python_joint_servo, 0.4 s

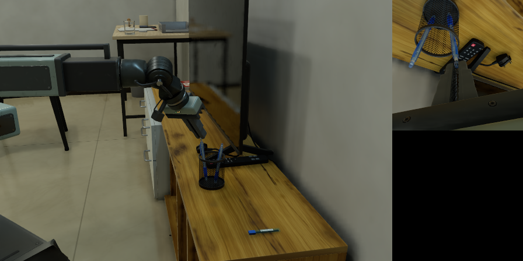R joints -39 113 26 -64 -61, 568 546 164, 10 58 -81, -99 -3 -14, 6. Torso joints 299. Camera 1174 -338 551, -54 77 -33, 82 57 0
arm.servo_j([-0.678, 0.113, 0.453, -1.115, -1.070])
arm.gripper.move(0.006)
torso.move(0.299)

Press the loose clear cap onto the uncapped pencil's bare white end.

arm.servo_j([-0.676, 0.114, 0.455, -1.116, -1.073])
arm.gripper.move(0.000)
torso.move(0.294)
